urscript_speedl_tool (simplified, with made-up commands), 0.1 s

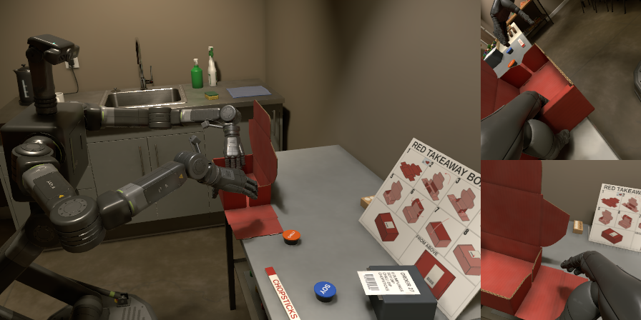R -38 562 1044, 1 86 51, 99 -10 14, 96, tips 15 -12 123, 21 104 125, 4 106 125, -13 107 121, -29 104 102. L -61 653 1378, -1 100 5, -8 -5 100, 3, tips 18 -42 122, 21 -61 125, 4 -60 126, -12 -59 121, -28 -57 109. Base. Camera 1530, -1 40 92, 100 3 0

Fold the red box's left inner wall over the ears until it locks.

right: speedl(in_tool([0.000, 0.000, 0.000, 0.00, 0.00, 0.00]), a=5)
right: rq_move(0)
right: set_thumb([0.000, 0.000, 0.000])
right: set_index([0.000, 0.000, 0.000])
right: set_middle([0.000, 0.000, 0.000])
right: set_ring([0.000, 0.000, 0.000])
right: set_little([0.000, 0.000, 0.000])
left: speedl(in_tool([0.009, -0.002, 0.016, 0.00, 0.00, 0.00]), a=5)
left: rq_move(255)
left: set_thumb([0.000, 0.000, 0.000])
left: set_index([0.000, 0.000, 0.000])
left: set_middle([0.000, 0.000, 0.000])
left: set_ring([0.000, 0.000, 0.000])
left: set_little([0.000, 0.000, 0.000])
set_base([0.000, 0.000, 0.00])
